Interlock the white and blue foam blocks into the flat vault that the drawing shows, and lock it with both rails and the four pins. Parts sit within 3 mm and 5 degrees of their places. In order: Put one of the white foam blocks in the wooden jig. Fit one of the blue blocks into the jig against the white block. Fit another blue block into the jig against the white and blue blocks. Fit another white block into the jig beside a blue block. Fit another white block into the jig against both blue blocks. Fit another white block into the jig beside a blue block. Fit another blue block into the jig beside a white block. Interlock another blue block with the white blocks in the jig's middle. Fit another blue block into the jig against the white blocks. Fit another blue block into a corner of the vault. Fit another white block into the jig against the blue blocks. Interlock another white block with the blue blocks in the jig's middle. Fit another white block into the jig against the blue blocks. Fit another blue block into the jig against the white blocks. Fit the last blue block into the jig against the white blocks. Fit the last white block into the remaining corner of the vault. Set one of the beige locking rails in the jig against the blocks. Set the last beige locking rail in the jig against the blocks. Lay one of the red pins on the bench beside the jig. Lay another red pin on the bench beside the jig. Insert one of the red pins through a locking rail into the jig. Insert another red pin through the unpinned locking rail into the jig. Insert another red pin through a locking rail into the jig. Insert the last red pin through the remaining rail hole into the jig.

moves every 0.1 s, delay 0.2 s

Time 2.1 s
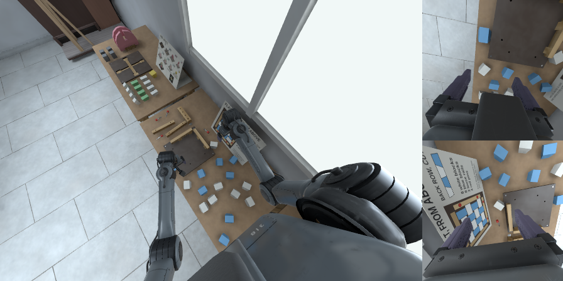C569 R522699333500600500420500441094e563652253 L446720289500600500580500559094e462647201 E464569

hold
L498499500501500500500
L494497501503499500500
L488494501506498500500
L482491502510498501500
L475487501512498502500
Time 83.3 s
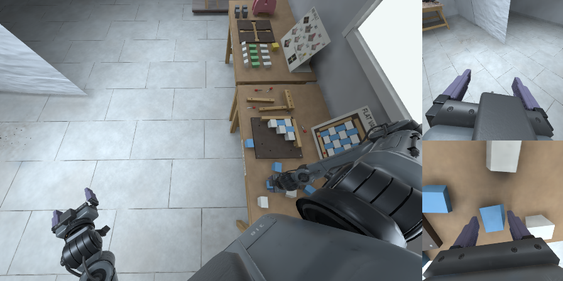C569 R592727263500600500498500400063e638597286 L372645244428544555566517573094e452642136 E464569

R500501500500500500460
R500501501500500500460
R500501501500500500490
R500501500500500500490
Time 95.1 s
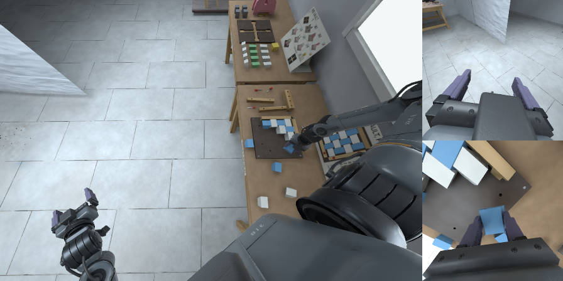C569 R623711320500600500572500431047e634569300 L372645244428544555566517573094e452642136 E464569

R479500548500536499500
R482500542500531499500
R485501534500525500500
R491505522500517500500
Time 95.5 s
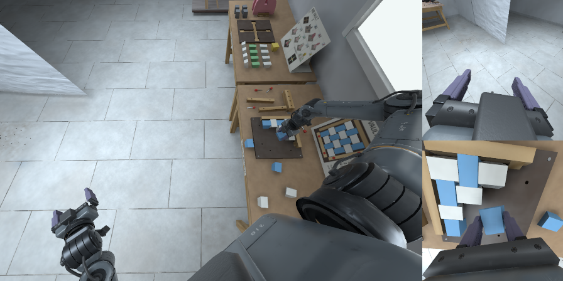C569 R614712341500600500524500403047e634581299 L372645244428544555566517573094e452642136 E464569

R495508511500509500500
R498506504
R500503502500501499500
hold
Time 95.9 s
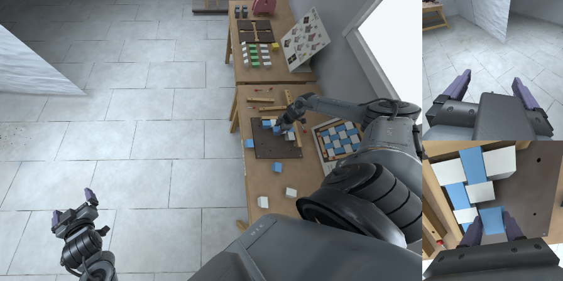C569 R610713350499600499503499400047e630592300 L372645244428544555566517573094e452642136 E464569

hold
hold
R500504498501500501500
R500509497
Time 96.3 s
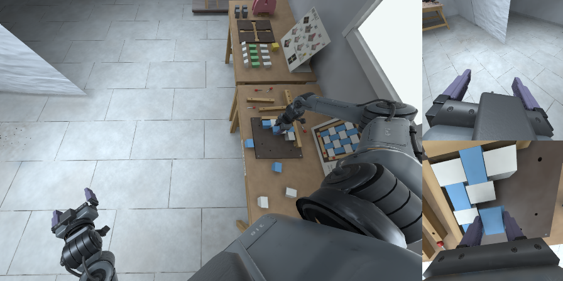C569 R610714350500600499502499400047e629593300 L372645244428544555566517573094e452642136 E464569

R501516497
R500521499
R501518500
R502512500500500500514
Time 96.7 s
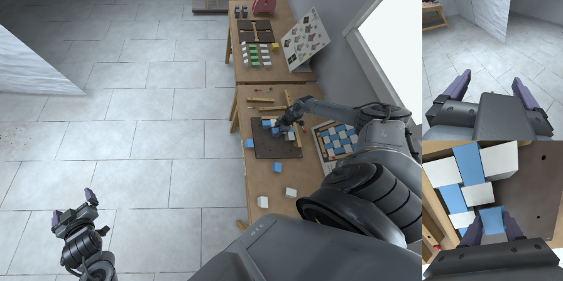C569 R611719349499600500502500400047e629596299 L372645244428544555566517573094e452642136 E464569

R502506500500500500508
R501502500
hold
hold
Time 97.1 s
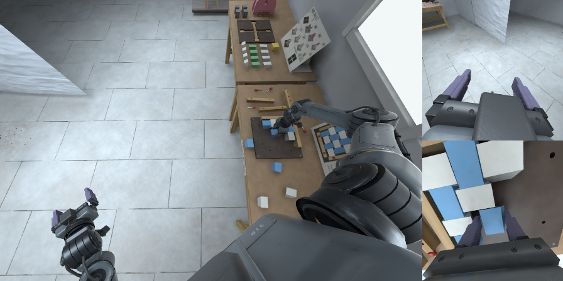C569 R611724349499600500502500400058e626601299 L372645244428544555566517573094e452642136 E464569

hold
R500499500502500500500
R501496501510500500500
R501492501517500500500
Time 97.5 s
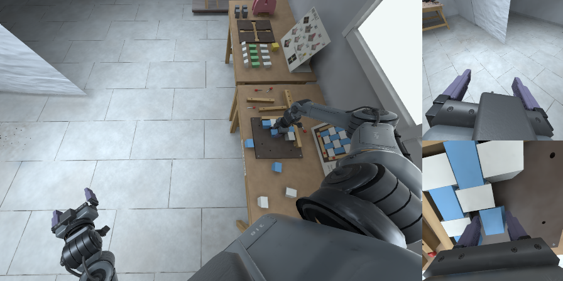C569 R611724349499600500502500400055e626601299 L372645244428544555566517573094e452642136 E464569

R501491500517500500500
R499493503514500501500
R498496511508500501500
R499499517
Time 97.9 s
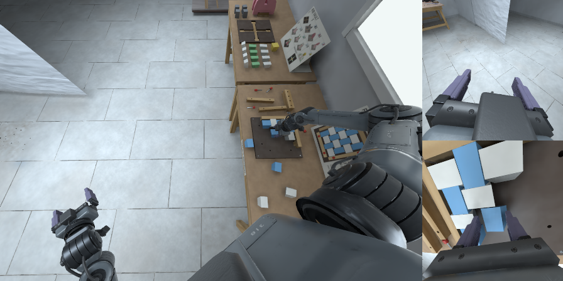C569 R612721350499598522502522402055e633592296 L372645244429544555566517573094e452642136 E464569

R500500515
R500500507
R499494501
R499486497500499500508
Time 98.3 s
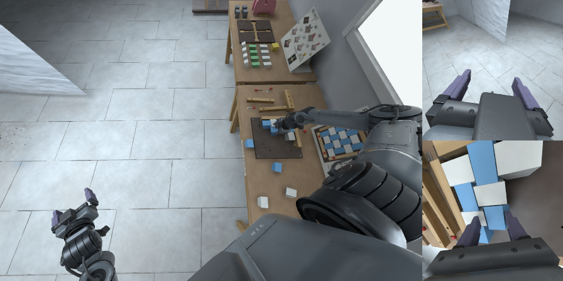C569 R611720355499597526501526403055e633593296 L372645244428544555566517573094e452642136 E464569

R500486489499493499500
R499491479498487498500
R497497465497480497500
R497499455496473496500
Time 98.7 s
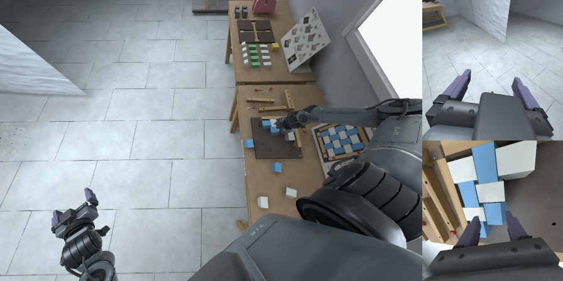C569 R611716353498597526506526404055e634587297 L372645244428544555566517573094e452642136 E464569

R497500448495468496500
R497500444494466496500
R497500442494465495500
R497500442494465495500
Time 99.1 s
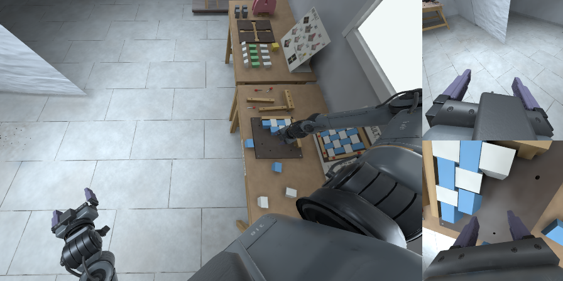C569 R610715332495598517549517415063e635578298 L372645244428544555566517573094e452642136 E464569

R497500443494466495500
R498500445495467496500
R498502452495471497500
R499505460496477497500
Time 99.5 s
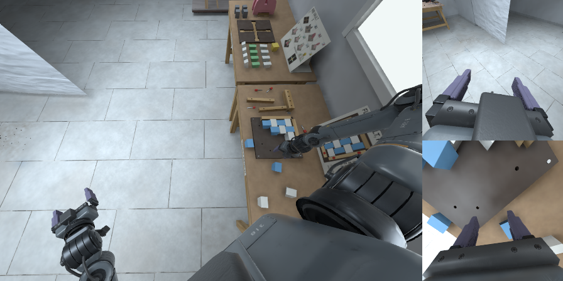C569 R608715309496600507584507445063e635573299 L372645244428544555566517573094e452642136 E464569

R498509473498487498500
R499511485499495499500
R500508493499498500500
hold
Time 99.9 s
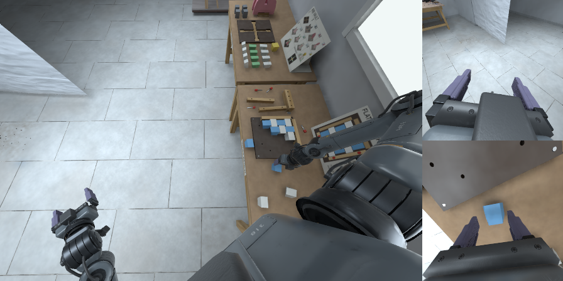C569 R608717292499600501597501477063e636576297 L372645244428544555566517573094e452642136 E464569

R500501500
hold
hold
hold
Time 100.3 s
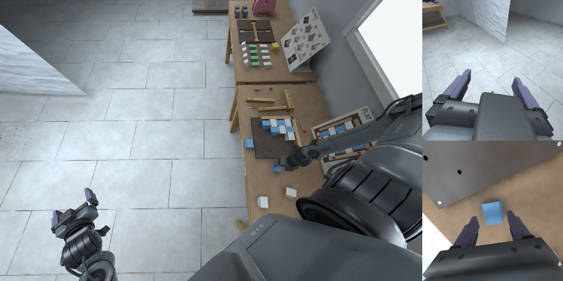C569 R608719290499600500598501478063e636578296 L372645244428544555566517573094e452642136 E464569

R500509500
R500518499500500499500
R499520499
R499518500500501499460
R500511500500501500460
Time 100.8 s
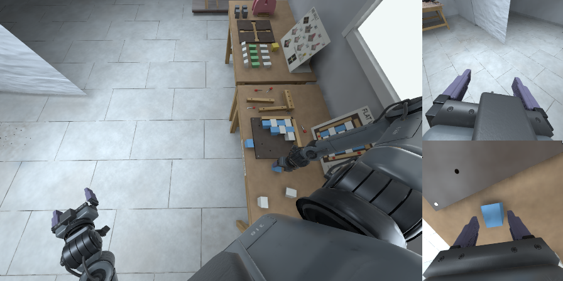C569 R608722290499600500598501478063e637583294 L372645244428544555566517573094e452642136 E464569

R500505500500500500460
hold
R500501501500500500460
R500501500500500500490
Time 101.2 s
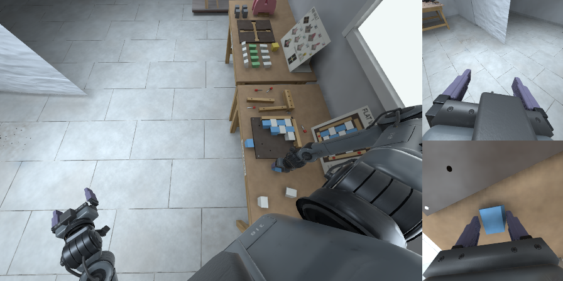C569 R608728290500600500597500478057e637588292 L372645244428544555566517573094e452642136 E464569

R500500500500500500490
R500500500500500500490
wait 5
R500493500
R500484500
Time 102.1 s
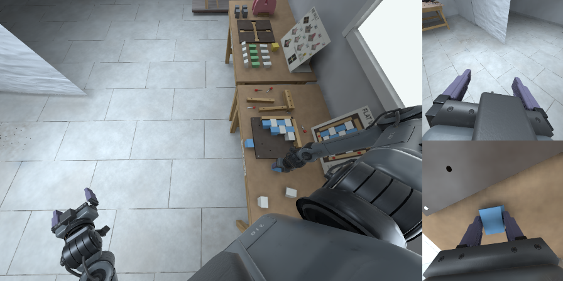C569 R608728290500600500598500478047e637588292 L372645244428544555566517573094e452642136 E464569

R500473501500501500500
R501465503500502500500
R503469509500507500500
R505478517500513500500
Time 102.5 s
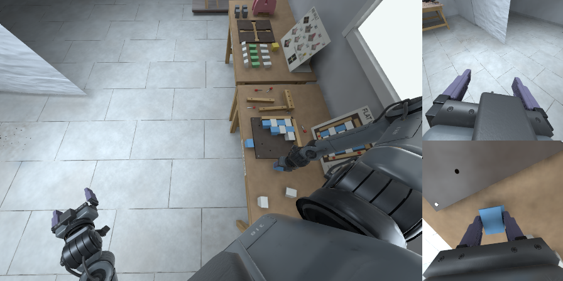C569 R607722290500600500597500477047e637581295 L372645244428544555566517573094e452642136 E464569

R509489526500521500500
R512497534500527500500
R513500540500531500500
R514500543500534500500
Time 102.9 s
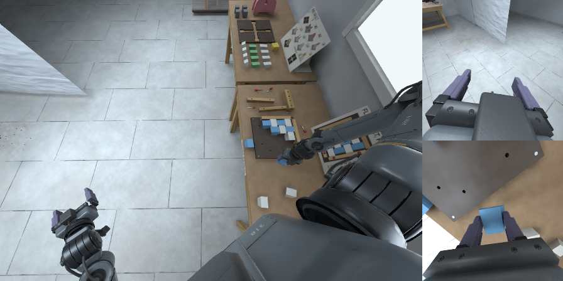C569 R610711297500600500591500458047e634569300 L372645244428544555566517573094e452642136 E464569

R514500543500535500500
R514500543500535500500
R514500542500534500500
R513499540500532500500
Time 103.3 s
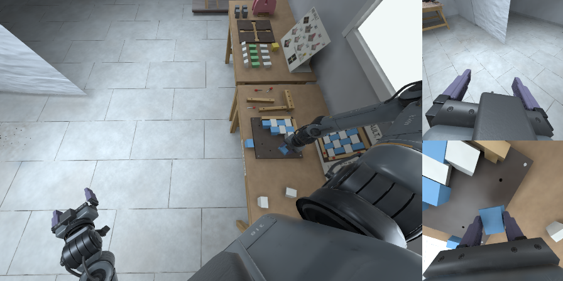C569 R617711317500600500554500416047e634570300 L372645244428544555566517573094e452642136 E464569

R512499534500527500500
R509501526500521500500
R505505517501514499500
R503508509501507499500
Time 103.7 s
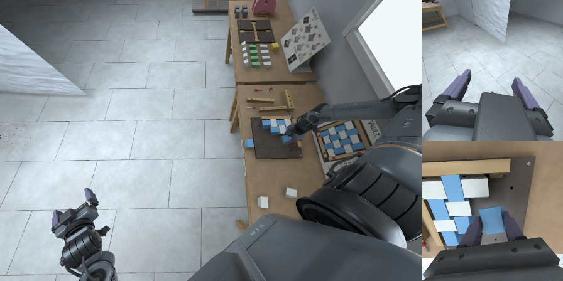C569 R622711332500600500516500401047e634575300 L372645244428544555566517573094e452642136 E464569

R501506503500503500500
R501503501
R500501501
R500500500
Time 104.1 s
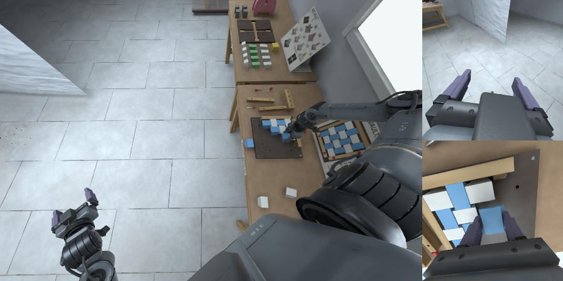C569 R623714337500600500501500400047e634580299 L372645244428544555566517573094e452642136 E464569

hold
hold
R500506500
R500513499
R499519499
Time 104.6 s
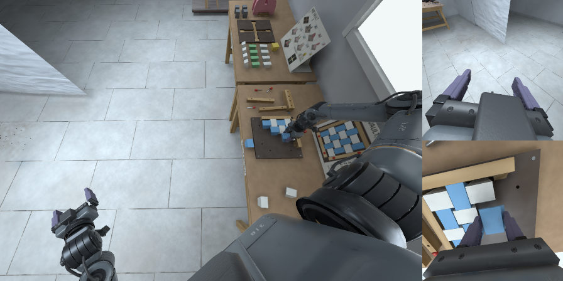C569 R623714337500600500501500400047e634580299 L372645244428544555566517573094e452642136 E464569

R499521499
R501516500
R503510500500500500515
R502504500500500500508
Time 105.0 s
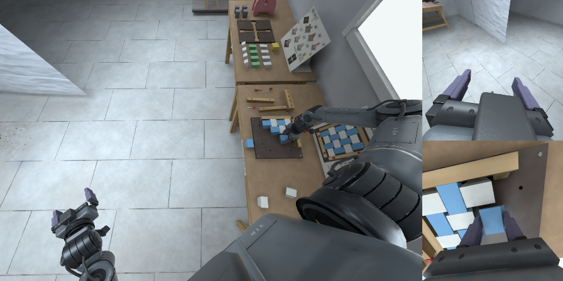C569 R623721337500600500501500400047e634589297 L372645244428544555566517573094e452642136 E464569

hold
R500500500
hold
hold
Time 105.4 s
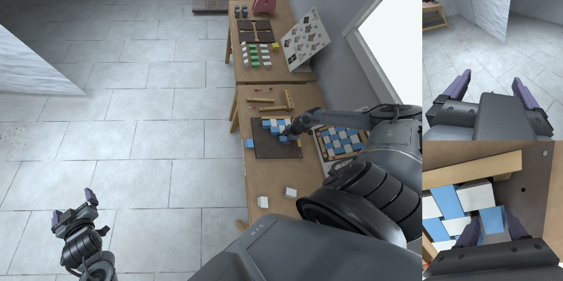C569 R624724337500600500501500400062e633592296 L372645244428544555566517573094e452642136 E464569

R500499500501500500500
R501496501509500500500
R502492501517500500500
R501492500517500500500
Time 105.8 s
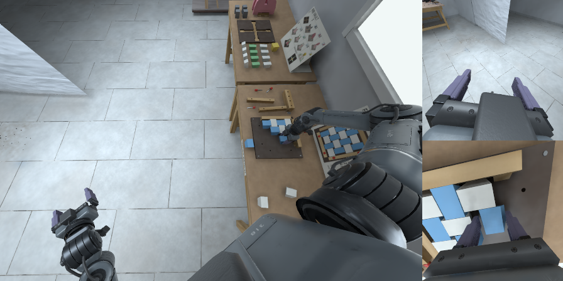C569 R624724337500600501502501400055e633591296 L372645244428544555566517573094e452642136 E464569

R499494503514501501500
R498496510508501501500
R500499515
R500500514
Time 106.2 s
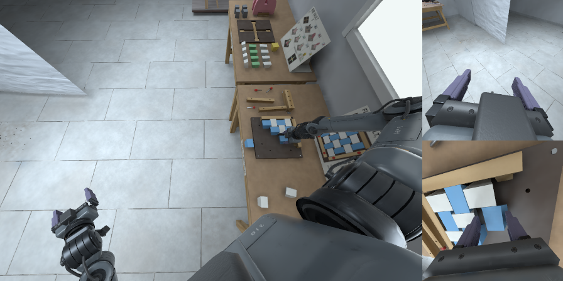C569 R624721338500597523501523403055e636582296 L372645244428544555566517573094e452642136 E464569

R500499507
R500492501500499500500
R499486497500498500508
R498487487500494499500
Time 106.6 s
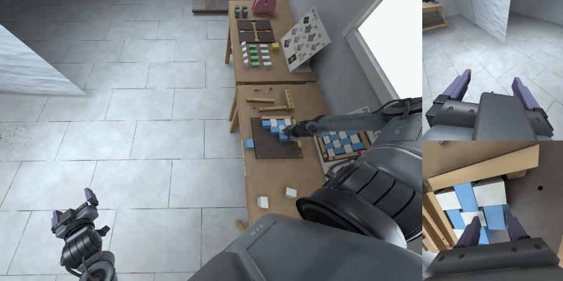C569 R624720343500597525501525403055e636584296 L372645244428544555566517573094e452642136 E464569

R497492474500488498500
R494496459499480497500
R492499448499474497500
R491500442499470497500
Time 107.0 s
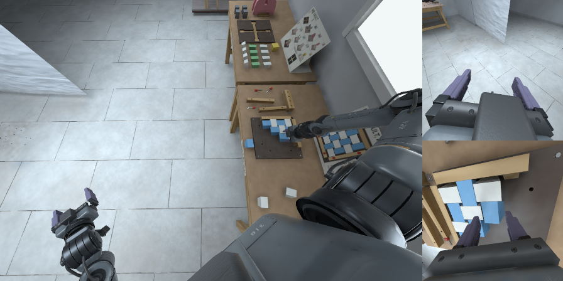C569 R623715337499597525511525404059e635575298 L372645244428544555566517573094e452642136 E464569

R491500438498469496500
R490500437498469496500
R490500437499468496500
R491500436499468496500
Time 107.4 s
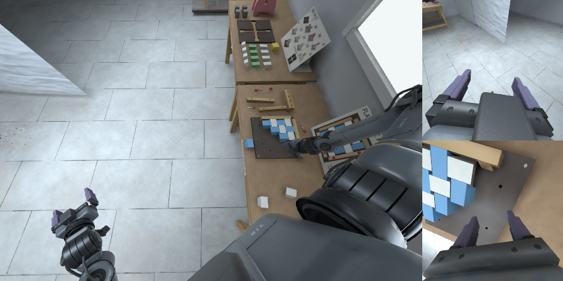C569 R619715312494597522552522417063e635571299 L372645244428544555566517573094e452642136 E464569

R491500436498469496500
R491501437498469496500
R491500437499468496500
R491500437499468496500
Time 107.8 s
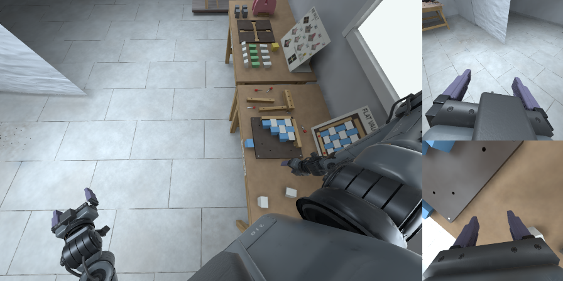C569 R615714284491598515586515450063e637575296 L372645244428544555566517573094e452642136 E464569

R491500437499468496500
R491500436498468496500
R492500436498468496500
R492500437499468496500
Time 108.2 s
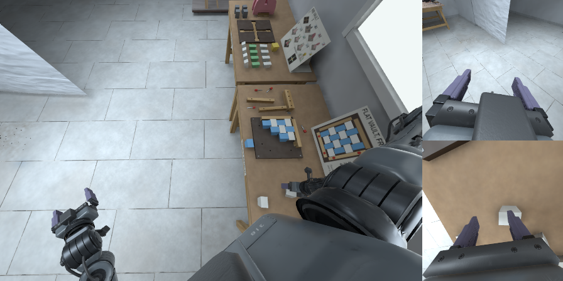C569 R611714256491599509600509496063e641583288 L372645244428544555566517573094e452642136 E464569

R492500438499468496500
R492500437498468496500
R492500439498469496500
R493502444499472497500
